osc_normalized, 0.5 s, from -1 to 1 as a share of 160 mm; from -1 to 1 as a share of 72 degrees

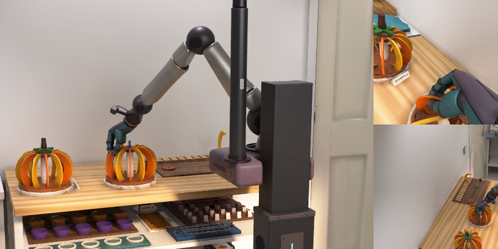R 485 433 137, -4 21 -98, 95 31 3, 4, tips 15 37 124, 24 56 125, 6 56 125, -10 41 62, -21 40 56. Base. Camera -1805 968 637, 93 -34 -17, -34 -94 0

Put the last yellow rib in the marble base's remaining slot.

[0.000, 0.000, 0.000, 0.000, 0.000, 0.000, 0.79, 0.000, -0.026, 0.000, -0.001, 0.030, 0.002, 0.002, 0.036, 0.003, 0.001, 0.000, 0.010, -0.003, -0.001, 0.012, 0.000, 0.000, 0.000]
